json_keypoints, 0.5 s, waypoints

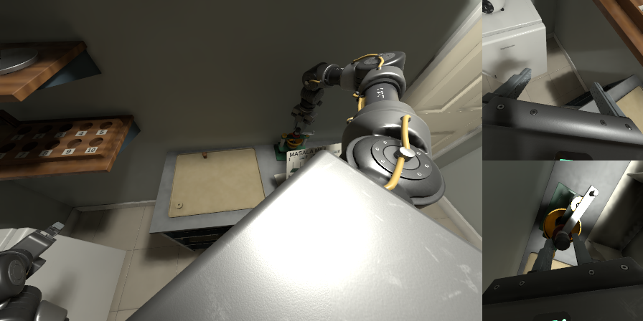R 398 -705 213, 0 0 -100, -100 -7 0, 35. L 512 324 338, 69 21 -69, 29 -96 0, 110. Base. Head -41 54. Camera 106 -48 812, 45 -38 -81, -65 -76 0
{"right": {"points": [398.7, -704.9, 332.7, 425.7, -703.1, 212.6, 370.9, -707.0, 212.8]}, "left": {"points": [429.9, 297.8, 421.0, 531.4, 261.4, 337.4, 493.2, 385.7, 337.9]}, "base": [0.0, 0.0, 0.000], "head": [-0.708, 0.939]}

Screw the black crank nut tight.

{"right": {"points": [399.0, -704.4, 333.2, 415.0, -697.9, 213.2, 382.6, -711.0, 213.2]}, "left": {"points": [429.9, 298.1, 420.9, 531.4, 261.6, 337.3, 493.3, 385.8, 337.8]}}
